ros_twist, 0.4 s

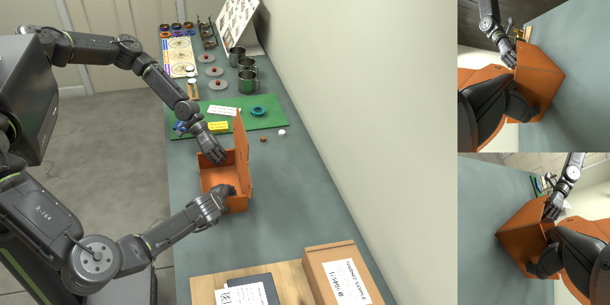R 558 -95 35, 48 14 -87, -3 99 14, 20, tips 10 25 102, 18 58 105, 3 58 105, -11 57 103, -24 56 92. L 555 103 27, 56 -12 -82, -3 99 -16, 4, tips 10 -33 102, 19 -48 104, 3 -50 104, -11 -52 102, -24 -54 92. Base. Camera 493 -759 889, 8 72 -69, 99 -13 -2

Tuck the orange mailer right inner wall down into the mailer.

right_twist: {linear: {x: -0.003, y: 0.011, z: 0.002}, angular: {x: -0.33, y: 0.27, z: 0.03}}
right_gripper: {position: 0.026}
right_thumb: {thumb_x: 0.006, thumb_y: -0.020, thumb_z: 0.006}
right_index: {index_x: 0.000, index_y: 0.009, index_z: 0.001}
right_middle: {middle_x: 0.000, middle_y: -0.004, middle_z: 0.000}
right_ring: {ring_x: 0.000, ring_y: -0.013, ring_z: -0.002}
right_little: {little_x: 0.000, little_y: -0.008, little_z: 0.000}
left_twist: {linear: {x: 0.001, y: 0.000, z: 0.000}, angular: {x: 0.00, y: 0.00, z: 0.00}}
left_gripper: {position: 0.000}
left_thumb: {thumb_x: 0.000, thumb_y: 0.000, thumb_z: 0.000}
left_index: {index_x: 0.000, index_y: 0.000, index_z: 0.000}
left_middle: {middle_x: 0.000, middle_y: 0.000, middle_z: 0.000}
left_ring: {ring_x: 0.000, ring_y: 0.000, ring_z: 0.000}
left_little: {little_x: 0.000, little_y: 0.000, little_z: 0.000}
cmd_vel: {linear: {x: 0.000, y: 0.000}, angular: {z: 0.000}}
